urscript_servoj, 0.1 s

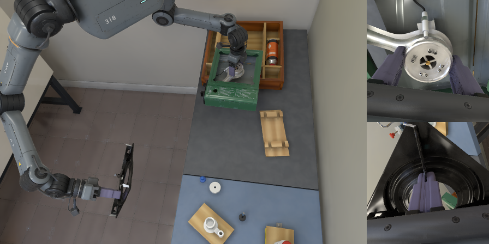R joints -15 50 -1 81 -49 23 -51, 410 -388 291, 54 68 -50, -62 -8 -78, 1. L joints -26 -11 44 108 -48 -77 23, 180 400 189, 0 1 -100, -33 94 1, 71. Torso joints 757. Base. Camera 850 -245 1262, -47 20 -86, 58 80 -13
servoj([-0.2646, 0.8654, -0.0090, 1.4078, -0.8593, 0.4080, -0.8816]) # right
rq_move(251) # right
servoj([-0.4464, -0.1935, 0.7649, 1.8792, -0.8356, -1.3469, 0.3957]) # left
rq_move(62) # left
set_torso([0.757])
set_base([0.000, 0.000, 0.0000])

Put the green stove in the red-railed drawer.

servoj([-0.2614, 0.8650, -0.0103, 1.4041, -0.8621, 0.4134, -0.8801]) # right
rq_move(255) # right
servoj([-0.3656, -0.2109, 1.0329, 1.8224, -1.0625, -1.3348, 0.3712]) # left
rq_move(89) # left
set_base([0.000, 0.000, 0.0004])
